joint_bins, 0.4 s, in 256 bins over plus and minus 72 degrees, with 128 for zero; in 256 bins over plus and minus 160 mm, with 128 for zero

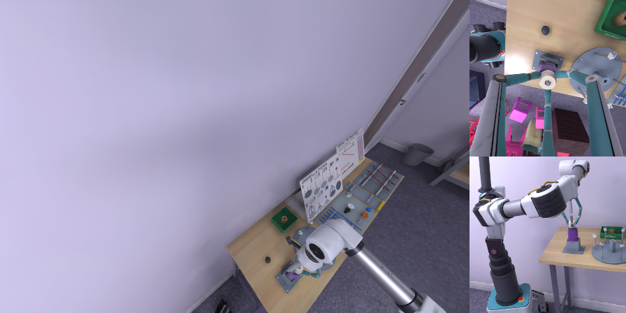R joints 117 40 -91 108 -75 96 -77, 477 -92 171, 1 -1 -100, 81 -58 1, 33, tips 0 -22 198, 20 11 199, -20 12 199. Torso joints 221. Base. Camera 194 39 969, 61 40 -68, 55 -84 -1

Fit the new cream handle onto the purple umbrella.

128 128 128 128 128 128 128 57 128 123 128 131 130 128 125 130 128 128 128 128 128
